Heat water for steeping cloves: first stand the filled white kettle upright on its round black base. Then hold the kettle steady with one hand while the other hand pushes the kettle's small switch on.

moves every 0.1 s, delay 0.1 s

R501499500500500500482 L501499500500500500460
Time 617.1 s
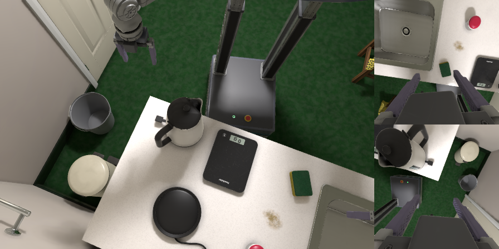C572 R461678360500600500401500511080e481615376 L618678243500600500401500512080e621615268

R501499499499500499500 L497499501500501501460
R501499497498499498500 L491499502499504503460
R500499493497499497500 L482499503498508505500
R500498490495498496500 L475498503498511507500
R501498486493498495500 L468498504497513508460
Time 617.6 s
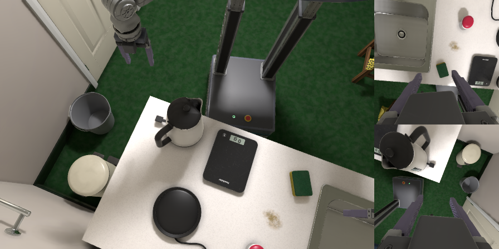C572 R461677358503600497401504510062e479615376 L613677244495600499402496519067e620615269

R502497483491497494500 L463497504496516510460
R502495480490497492500 L460496505495517511460
R502493479489497491500 L460494505495517511460
R502492478489496492500 L460493505494517510463
R502490478489496492500 L460492505494517510500
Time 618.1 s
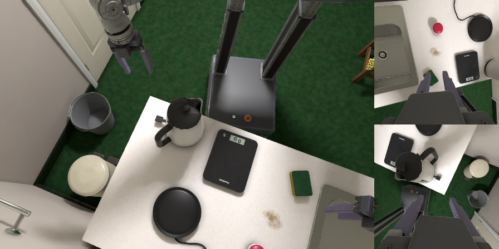C572 R462676349516597481402517503062e473615376 L593676246477597495413482546023e613615273

R502489478489497492500 L460492505493516510500
R502487477488497491500 L460491505492516511500
R502486478488497492500 L460490505491516510500
R501484478488496492500 L461488505491516510500
R502482478488497492500 L461487505490515510500
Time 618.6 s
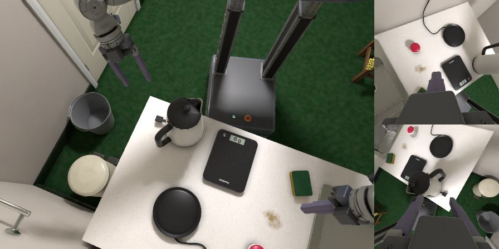C572 R462670337531588464405530492062e464615374 L572672248459591492434477572000e605615277

R502481477488497492500 L461486505490515510500
R502480478487497492500 L460486506489515510500
R502479478487497493500 L461486505488514510500
R502479479488498493500 L460485505488514509500
R502479481489498493500 L462484505487513509500
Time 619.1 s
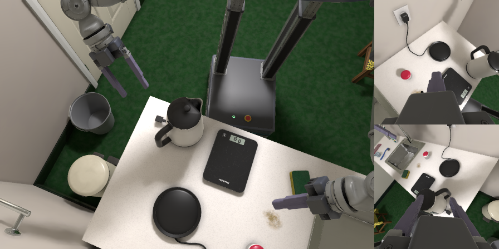C572 R463661326544573448411540479062e457615372 L552666251442581488459483590000e596615282

R501479483490498494500 L463483505487512509500
R501482486491498495500 L467484505488511508500
R501486489493499497500 L474486504491509506500
R502489492495499498500 L481489503493506505500
R502493495 L490493501496503503500
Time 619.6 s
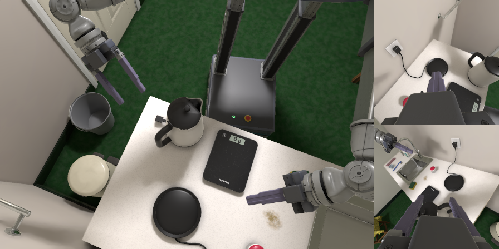C572 R463653318552561440415543470062e452615370 L535659253430570486479498598000e588615285

R502496498499500499500
L500498500
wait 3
L502499501
R502498501
L503499501
hold
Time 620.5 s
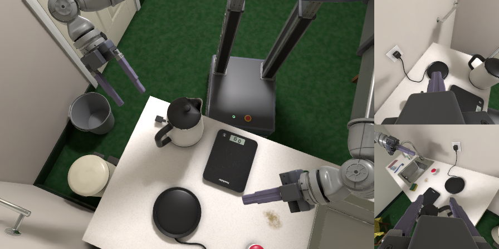C572 R463652317553559439415544470062e451615369 L533658254428568486480500598000e587615286

hold
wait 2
R501501501 L501501500
R501505501e500506500 L501504500e500506500
R501509500e500511500 L501509501e500511500
R501513500e500515500 L501513501e500515500
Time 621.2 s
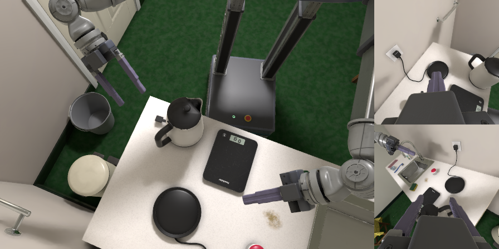C572 R463653317553559439415544470062e451616370 L533659254428568486480500598000e587616286

R501517500e500519500 L501517500e500519500
R501521501e500521500 L501521500e499521499
R501524500e501523499 L501525500e499523499
R501527500e501524499 L501528501e498524499
R501528500e502523498 L501528501499501501500e498523499
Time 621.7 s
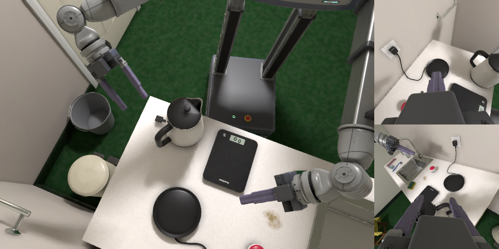C572 R463662317553559439415544470062e451625369 L533668254429569486480500598000e587625286

R501526501e501523499 L501526501e499523500
R502526501e501523500 L501526500e499523499
R501525501e500524500 L501526500e499524500
R501524500e500523500 L501525500e500523500
R501526500e500524499 L501527501e499524500
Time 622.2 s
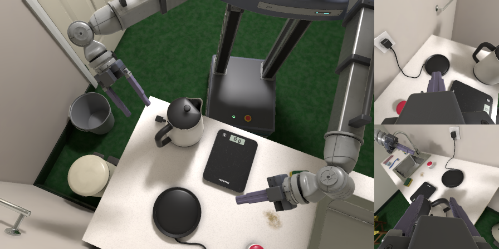C572 R463676317552560439415543470062e452638369 L533681254429569486481500598000e586638286

R501526500e501523499 L501526500e499523500
R501526501e500523500 L501527500e499523500
R501523501e500523501 L501525500e500523500
R501524501e500524500 L501525501e500524500
R501524500e500523500 L501525501e500523500
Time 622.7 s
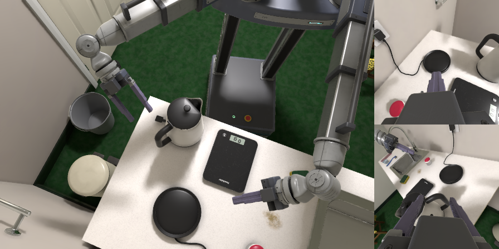C572 R463688317552560439415543470062e452650369 L533694254429570486481500598000e586650286

R501525500e500523499 L501526500e500523500
R501525500e500524499 L501526500e499524500
R501525500e500523500 L501526500e499523500
R501525501e500523500 L501525501e500523500
R501525501e500524500 L501526501e500524500
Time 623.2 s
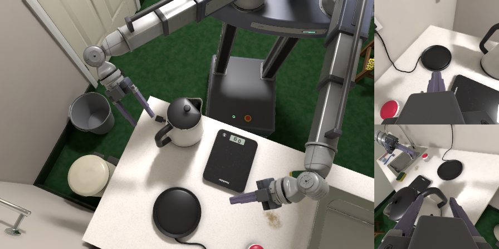C572 R463700317552560439415543470062e452663369 L533706254429569486481500598000e586663286

R501525501e500523500 L501526501e499523500
R501525500e500523500 L501526500e500523500
R501525500e500523499 L501526500e500523500
R501525500e500523500 L501525500e500523500
R501525500e500523500 L501526500e500523500
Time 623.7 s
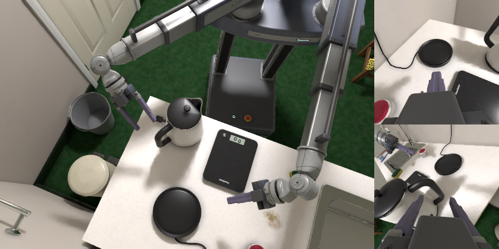C572 R463713317552560439415543470062e452675369 L533719254429569486481500598000e586675286

R501525500e500523500 L501526500e499523500
R501524500e500523500 L501525501e500523500
R501524501e500523500 L501525501e500523500
R501524501e500524501 L501524500e500524500
R501521501e499523501 L501522500e501523500
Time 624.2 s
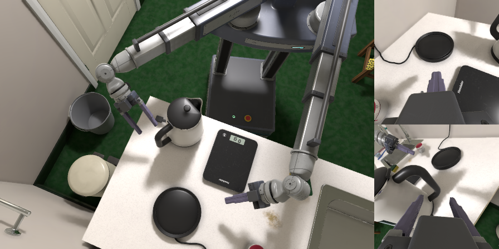C572 R463725317552560439415543470062e452688369 L533731254429569486481500598000e586688286

R501517500e498521501 L501518500e502521501
R501512500e499515501 L501513500e502515501
R501506500e499508500 L501507500e501508500
hold
hold
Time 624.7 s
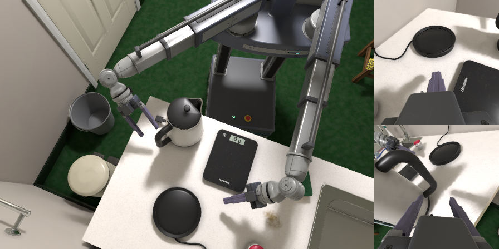C572 R463734317553559439416544470062e451697369 L533740254428568486481500598000e587697286

hold
hold
R504499497
R508499492
R514499485
R519499479
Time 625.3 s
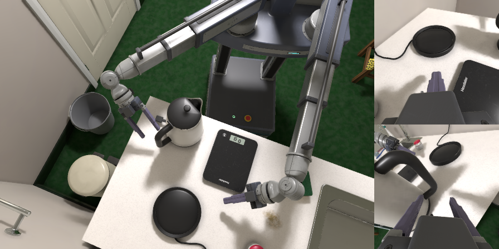C572 R465734315553559439415544470062e452697368 L533740254428568486481500598000e587697286

R525498473
R527498470
R525498473
R520498479500500500474
R514498485 L501499501
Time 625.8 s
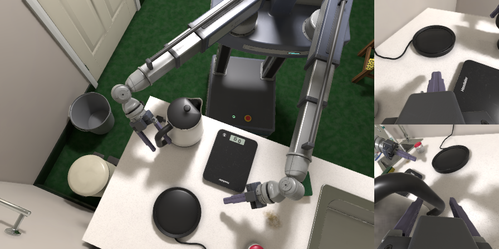C572 R477734302553559439416544469062e462697357 L533740254428568486481500598000e587697286

R510498490
R505499495
R502499498
hold
hold
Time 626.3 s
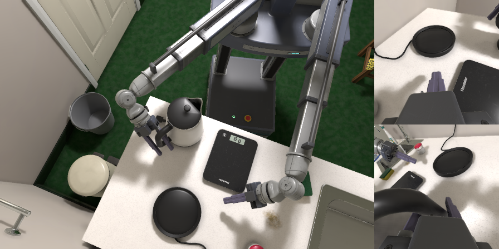C572 R480734298552559439415543469042e465697353 L533740254428568486481500598000e587697286

hold
R502496501500500499490 L501497500
R502489501e499492500 L501490500e500492500
R502480501e498483499 L501481500e500483500
R501474502e496477498 L501474501e500477500
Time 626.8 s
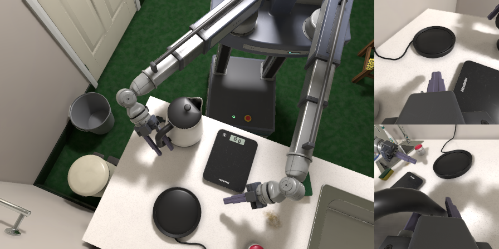C572 R480732297551558437414541468042e466696354 L533738253428568486481500598000e587696286

R501472503505500496500e494476497 L502474501e500476500
R500477503506500495500e494480497 L501479501e500480500
R501487502 L501488501
R501496502505500497500
hold
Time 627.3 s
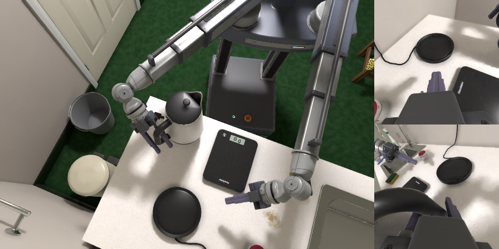C572 R479722298552558437415543469041e465686354 L533729253428568486481500598000e587686286

hold
R501498503506500497500
hold
R500498500
R499498496505502498500
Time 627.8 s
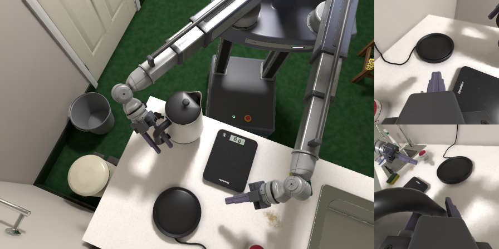C572 R479723298553558438416544469041e465686354 L533729253428568486481500598000e587686286

R497498488505504498500
R494498481505506498500
R491498471505509498500
R488498463505512498500
R486497455504514498500
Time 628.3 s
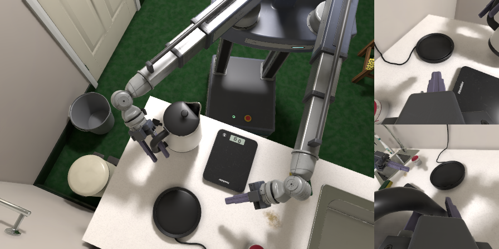C572 R476723287547558433413545478041e465686348 L533729253428568486481500598000e587686286

R484497451504515498500
R484497449505517498500
R484497447505518498500
R485497447504518498500
R485496448504517497500
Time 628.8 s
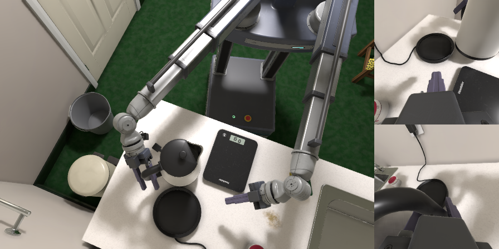C572 R467723261526558423410544503041e466686331 L533729253428568486481500598000e587686286

R487496451504516497500
R489496455504515497500
R492495465504513497500
R495495472504511496500
R497495482504507496500
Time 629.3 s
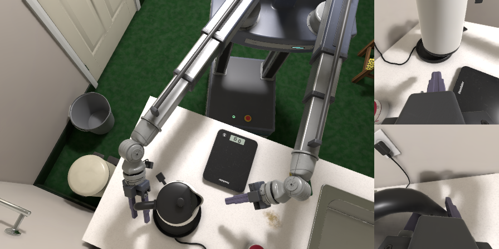C572 R460723237505558419413543526041e471686311 L533729253428568486481500598000e587686286

R499495490504504496500
hold
R502495501
R502494503503500495500
R501495502502500494500
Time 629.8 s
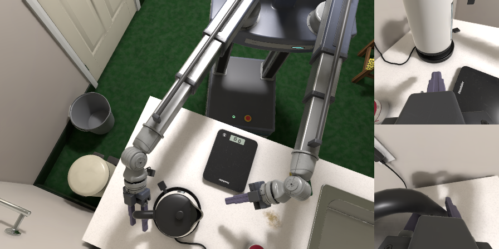C572 R459723233500559419415542530041e473686305 L533729253428568486481500598000e587686286

hold
hold
hold
R503500502502501495500e502504501 L501502502e500504500
R503507503e501511501 L501509502e500511500
